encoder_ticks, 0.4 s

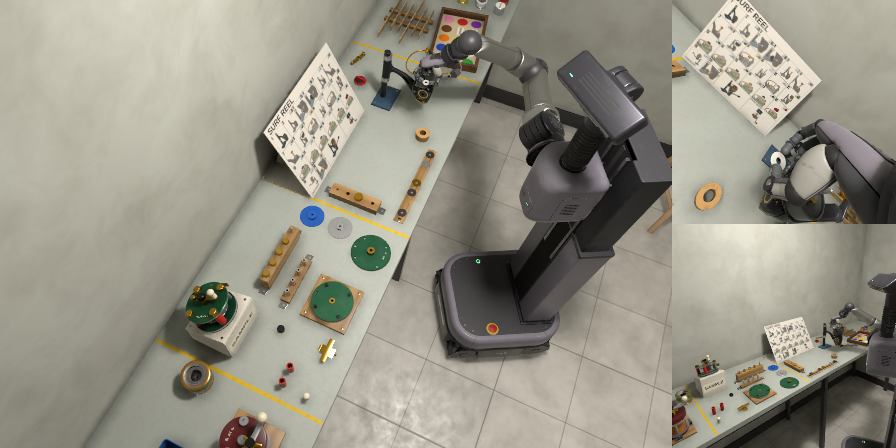R joints 123 109 90 120 -102 -90 39, 362 -424 240, 6 11 -99, 87 -49 0, 9, tips 15 23 91, 15 52 92, 6 37 53, -9 36 47. Torso joints 696. Base. Camera 725 806 1515, -3 -50 -87, -100 6 0
3446,3287,3074,3414,884,1027,2497,9,15,23,91,15,52,92,6,37,53,-9,36,47,696,0,0,2048

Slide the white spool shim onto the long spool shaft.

3469,3276,3134,3202,903,989,2281,0,14,29,89,16,46,89,6,37,53,-9,36,46,696,0,0,2048
